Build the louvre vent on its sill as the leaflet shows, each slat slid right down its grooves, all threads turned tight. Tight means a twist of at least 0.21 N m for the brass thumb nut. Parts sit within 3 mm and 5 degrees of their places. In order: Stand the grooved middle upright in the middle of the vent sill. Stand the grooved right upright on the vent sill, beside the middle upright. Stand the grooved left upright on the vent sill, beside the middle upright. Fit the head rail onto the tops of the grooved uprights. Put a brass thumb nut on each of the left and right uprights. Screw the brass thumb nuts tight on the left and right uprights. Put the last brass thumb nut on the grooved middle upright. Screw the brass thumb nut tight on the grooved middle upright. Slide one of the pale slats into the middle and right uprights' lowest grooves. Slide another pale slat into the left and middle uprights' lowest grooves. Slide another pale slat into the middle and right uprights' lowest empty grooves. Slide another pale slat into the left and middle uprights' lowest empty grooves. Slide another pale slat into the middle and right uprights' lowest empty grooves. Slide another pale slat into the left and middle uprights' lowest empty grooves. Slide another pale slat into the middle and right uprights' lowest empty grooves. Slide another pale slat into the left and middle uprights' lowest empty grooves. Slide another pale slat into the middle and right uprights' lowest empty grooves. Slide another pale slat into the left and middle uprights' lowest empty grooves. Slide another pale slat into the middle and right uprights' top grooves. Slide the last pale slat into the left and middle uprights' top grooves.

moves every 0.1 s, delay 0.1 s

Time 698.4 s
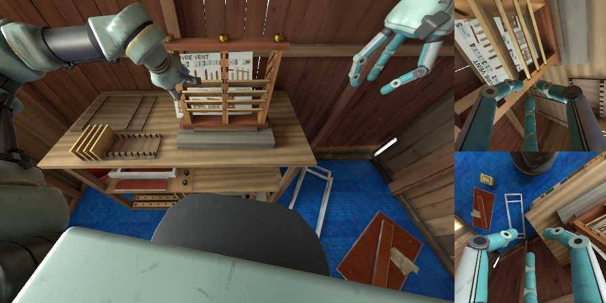C553 R581543334501600500456501590048t500467647i528516647m472516647e614502275 L456569372497577564519563425026t500521647i518489647m482489647e391528313

L439523494488478484500
L439523493488476485500
L439523493487475485500
L439523494486474486500
L440523494486473487500
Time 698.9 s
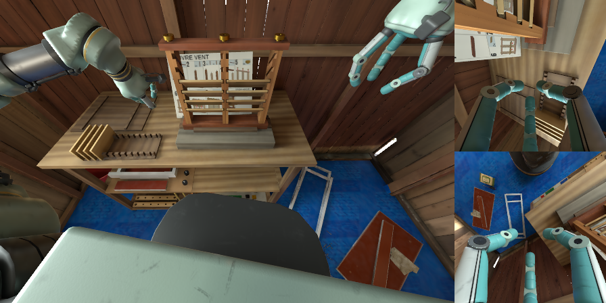C553 R581543334501600500456501590048t500467647i528516647m472516647e615502275 L426581369498589545561537430026t500521647i518489647m482489647e375538299

L440523494486472489500
L440523494486472490500
L439523494486472492500
L439523494487472493500
L440523494487473495500
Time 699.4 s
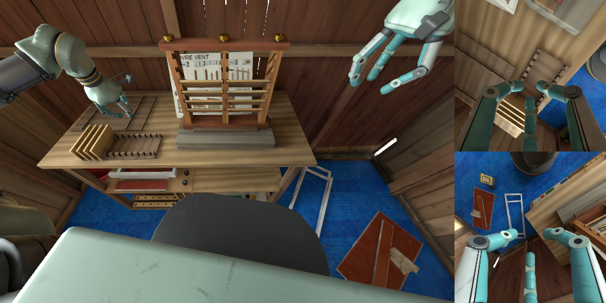C553 R581543334501600500456501590048t500467647i528516647m472516647e615502275 L399592366499597524590511457026t500521647i518489647m482489647e368544290

L440523494488474496500
L440524493489477497500
L440523493490478498500
L443523493491481499500
L449523494493485500500
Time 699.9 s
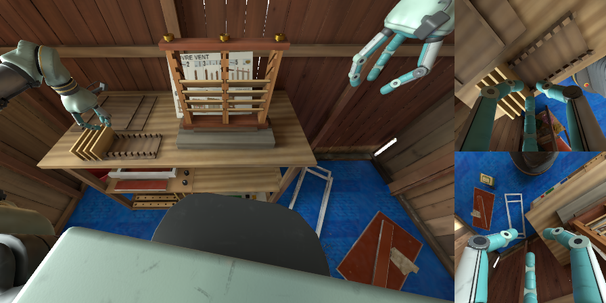C553 R581543334501600500456501590048t500467647i528516647m472516647e615502275 L371604363500600506600500493026t500521647i518489647m482489647e367547288

L465524496496491500500
L482522497
L495514498
hold
L501499499
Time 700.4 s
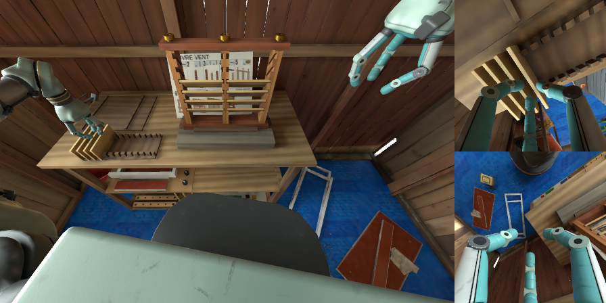C553 R581543334501600499456501590048t500467647i528516647m472516647e615502275 L360614361500600500600500504026t500521647i518489647m482489647e368550291

hold
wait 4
L502497499
hold
hold
hold
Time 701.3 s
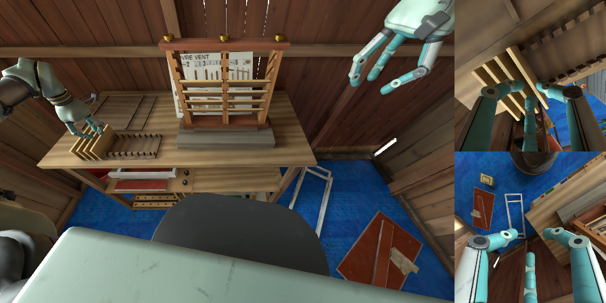C553 R581543334501600499456501590048t500467647i528516647m472516647e615502275 L360613361500600501600500504026t500521647i518489647m482489647e368550291

L502504499
L502510499499500500500
L502514498
L502513499
L502511499
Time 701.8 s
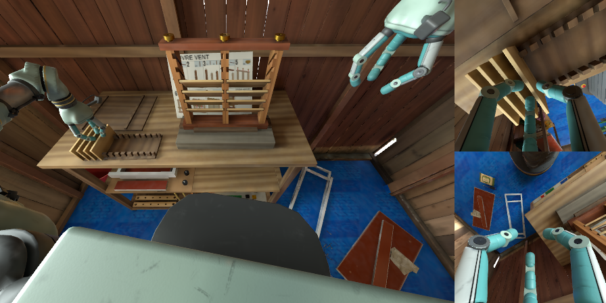C553 R581543334501600499456501590048t500467647i528516647m472516647e615502275 L360617361500600500600500504026t500521647i518489647m482489647e369551291

L501510499
hold
L501502498
hold
hold
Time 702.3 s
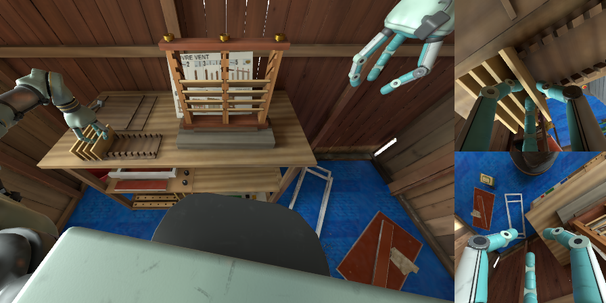C553 R581543334501600499456501590048t500467647i528516647m472516647e615502275 L360621361500600500600500504026t500521647i518489647m482489647e369553292

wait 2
Lt500496501i497502500m504502500
hold
Lt500496501i496503500m504503500
Lt500496501
Lt500495500
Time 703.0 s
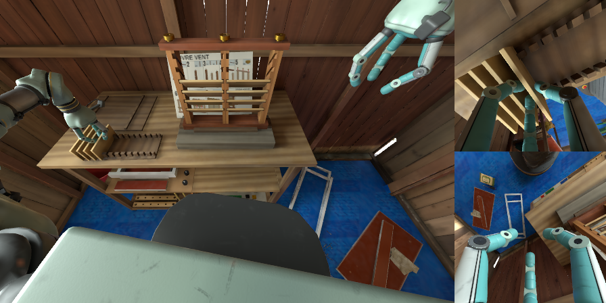C553 R581543334501600499456501590048t500467647i528516647m472516647e615502275 L360621361500600500600500504019t500517648i516491647m485491647e369553292

Lt500493499i498501500
L501498499t500493498i498502499m502502499
Lt500491497
Lt500490496i497504498m503504498
Lt500489495m503505497
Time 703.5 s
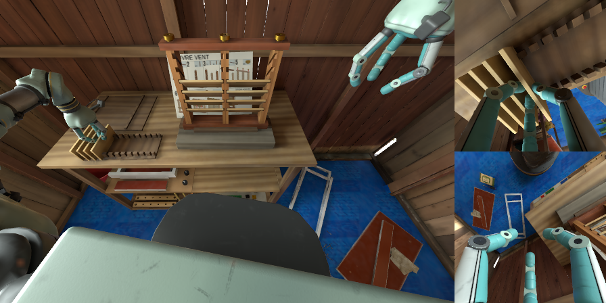C553 R581543334501600499456501590048t500467647i528516647m472516647e615502275 L360621361500600500600500504013t500511648i514491647m486491647e369553292

Lt500488494i497506497m502506497
Lt500487493i498508497m502508497
hold
L501496499
L501486499
L502474499
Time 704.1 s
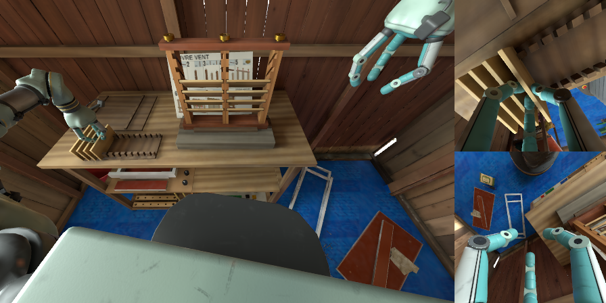C553 R581543334501600499456501590048t500467647i528516647m472516647e615502275 L360621361500600500600500504012t500510647i513491647m486491646e369553292

L507463499
L516459499501502501500
L533461499505509501500
L548466499508516501500
L558470498511523502500
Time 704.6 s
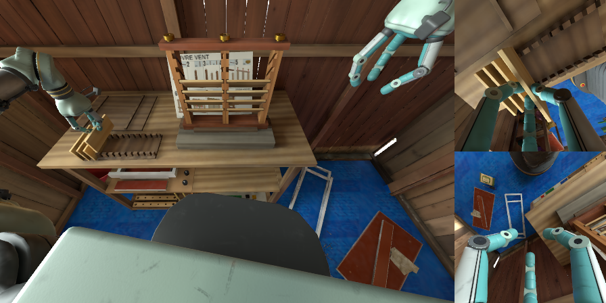C553 R581543334501600499456501590048t500467647i528516647m472516647e615502275 L367606362499600503600501498012t500510647i513491647m486491646e368548290

L562472498513527503500
L562472498515530504500
L562472498516532506500
L562472498517533508500
L562473498518534510500
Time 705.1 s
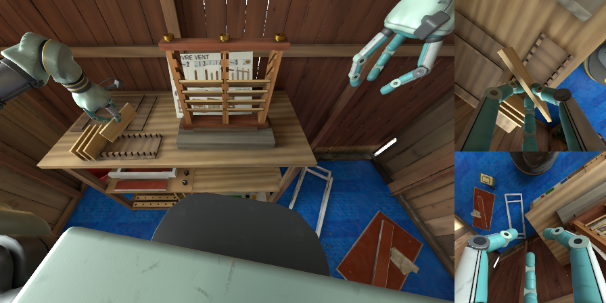C553 R581543334501600499456501590048t500467647i528516647m472516647e615502275 L394594362498597525589513457012t500510647i513491647m486491646e365546284

L562473499518534512500
L562473498518533514500e509490515
L562473498517532516500e513486521
L562473498517530518500
L562473499517528519500
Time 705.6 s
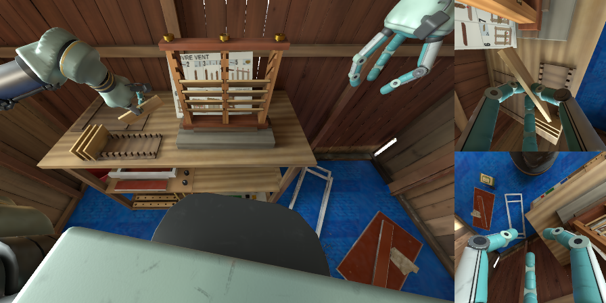C553 R581543334501600499456501590048t500467647i528516647m472516647e615502275 L422582363498586551552545427012t500510647i513491647m486491646e367543289

L562474499516526518500
L561474499514523517500
L561473499512519516500
L561473499509514513500
L562473499506509509500
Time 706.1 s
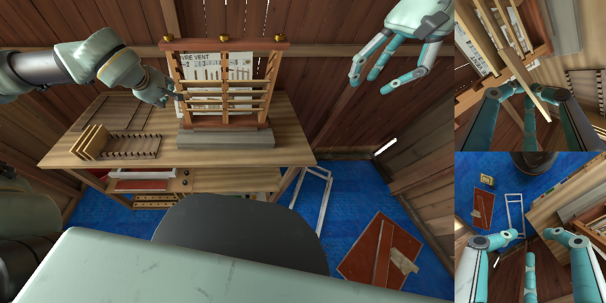C553 R581543334501600499456501590048t500467647i528516647m472516647e614502275 L449570364499572570509569429012t500510647i513491647m486491646e380534304

L562473499
L561472500
L561472500501500500500
L561472500
L561472499
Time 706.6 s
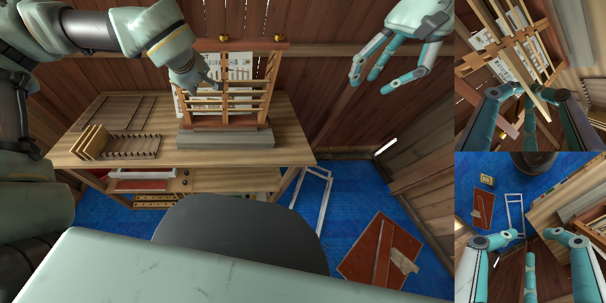C553 R581543334501600499456501590048t500467647i528516647m472516647e614502275 L476559364498569572501572431012t500510647i513491647m486491646e404519318

L560472499
L560472500
L560473500
L558474500
L554476500
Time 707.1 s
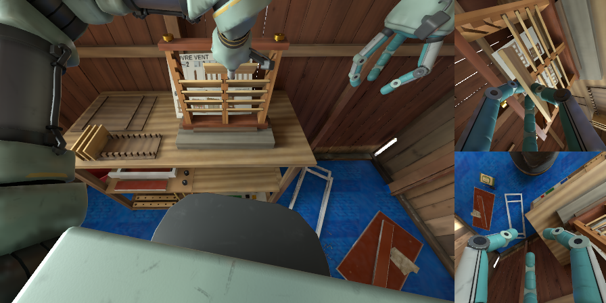C553 R581543334501600500456501590048t500467647i528516647m472516647e614502275 L503547365498569572501572431012t500510647i513491647m486491646e432507323

L539485504
L524495507
L509501506
L501501503
hold
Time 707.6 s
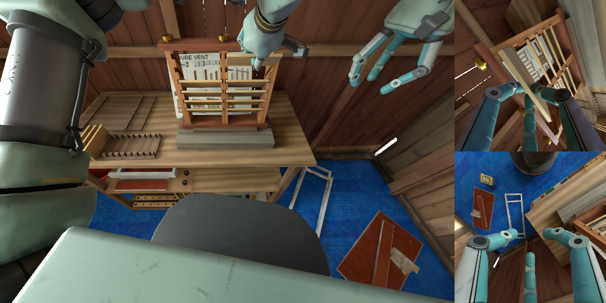C553 R581544334500600500456501590048t500467647i528516647m472516647e614502275 L517543367498569572501572431012t500510647i513491647m486491646e448504322

hold
hold
hold
hold
L498499499
L497499499
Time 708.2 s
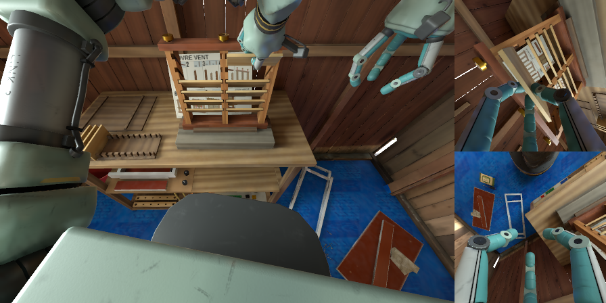C553 R581543334500600500456501590048t500467647i528516647m472516647e614502275 L517543367499569573501573431012t500510647i513491647m486491646e448504322

L497499499
hold
hold
L498501502498500500500
L498503506497499500500
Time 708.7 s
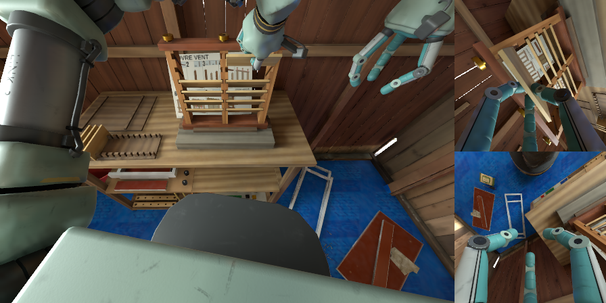C553 R581543334500600500456501590048t500467647i528516647m472516647e614502275 L517543367499569573501573431012t500510647i513491647m486491646e448504322

L498505509496499500500
L498506509496499500500
L498506508
L498507508
L498509508
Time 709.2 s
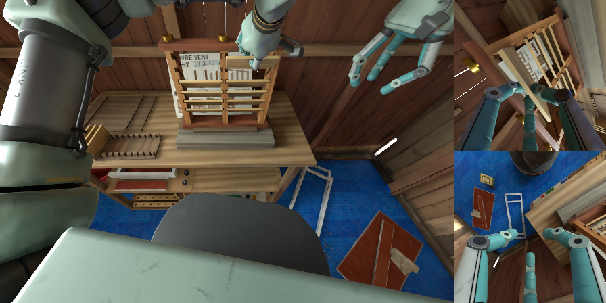C553 R581544334500600500456501590048t500467647i528516647m472516647e614502275 L517546371498572569502569428012t500510647i513491647m486491646e448507324

L498511509
L499513511
L498515513
L498517516
L498517516
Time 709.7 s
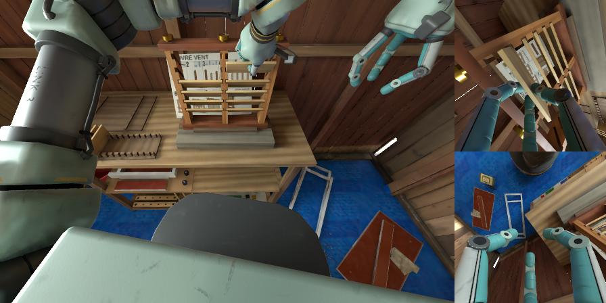C553 R581543334500600500456501590048t500467647i528516647m472516647e614502275 L517552376498573569502569427012t500510647i513491646m487491646e448511326

L498516516
L498513513
L499509508
L499503503
hold
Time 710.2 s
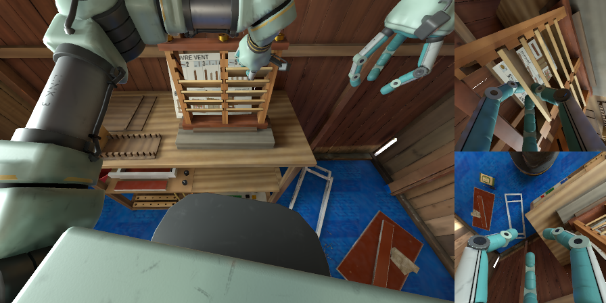C553 R581544334500600500456501590048t500467647i528516647m472516647e614502275 L516559383498573569502569427012t500509647i513491646m487491646e449516328

hold
L498499499t500491495i498505498m502505498
L498500500t500497498i499502499m501502499
Lt500501500i501500500m499500500
L499498499t500502500i502499500m498499500
L499490490t500503500i503499500m496499500
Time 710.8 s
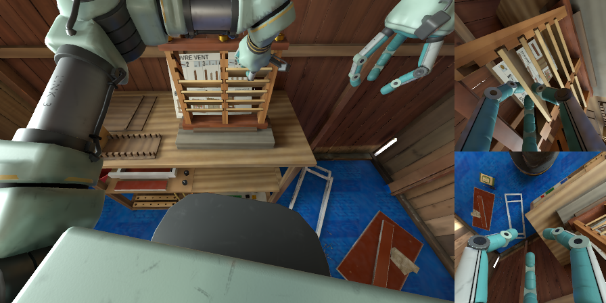C553 R581543334500600500456501590048t500467647i528516647m472516647e614502275 L516559383498572569502569428014t500511647i514490646m486490646e449517328

L496482481t500504500i504498500m495498500
L484481475499499498500t500509499i506498500m494498500
L469487475498497497500i504499500m496499500
L452501482496494495500t500505499i501501500m500501500e454506500
L442511489495492493500t500501500i498502500m502502500e446515501
